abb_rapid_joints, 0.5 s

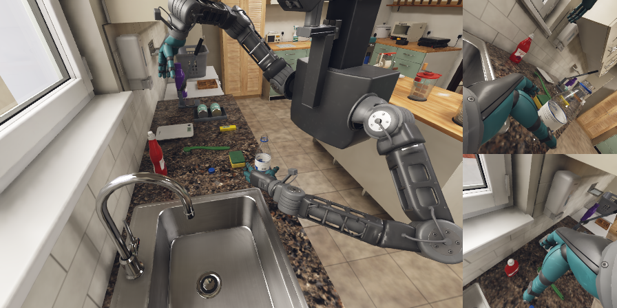R joints 149 35 -127 87 -76 98 -58, 559 -267 439, 24 21 -95, 16 -97 -18, 96, tips 15 -12 123, 21 106 124, 4 106 125, -13 107 122. L joints 19 54 -49 125 117 -37 10, 310 4 103, -59 -76 -25, -79 61 0, 96, tips 15 12 123, 21 -106 124, 4 -106 125, -13 -107 122. Torso joints 375. Base. Camera 709 564 648, -35 -74 -57, -89 45 -3
T_ROB_R: MoveAbsJ [149.3,34.5,-126.6,86.8,-75.6,98.4,-57.9], vmax, fine, tool0;
T_ROB_R: g_MoveTo 96.0;
T_ROB_R: Set_thumb [14.9,-12.0,123.1];
T_ROB_R: Set_index [21.1,105.6,124.2];
T_ROB_R: Set_middle [3.9,106.3,125.3];
T_ROB_R: Set_ring [-12.6,106.7,121.6];
T_ROB_L: MoveAbsJ [19.2,54.0,-48.6,125.1,116.6,-36.5,10.3], vmax, fine, tool0;
T_ROB_L: g_MoveTo 96.0;
T_ROB_L: Set_thumb [15.1,12.0,123.1];
T_ROB_L: Set_index [21.1,-105.7,124.2];
T_ROB_L: Set_middle [4.0,-106.2,125.3];
T_ROB_L: Set_ring [-12.5,-106.9,121.5];
Set_torso [375.4];
Set_base [0.0,0.0,0.0];

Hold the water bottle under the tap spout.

T_ROB_L: MoveAbsJ [20.7,52.0,-53.9,128.3,108.2,-31.8,17.0], vmax, fine, tool0;
T_ROB_L: g_MoveTo 94.5;
T_ROB_L: Set_thumb [15.1,7.0,124.6];
T_ROB_L: Set_index [21.1,-102.2,125.2];
T_ROB_L: Set_middle [4.0,-102.7,125.3];
T_ROB_L: Set_ring [-12.5,-101.9,121.5];
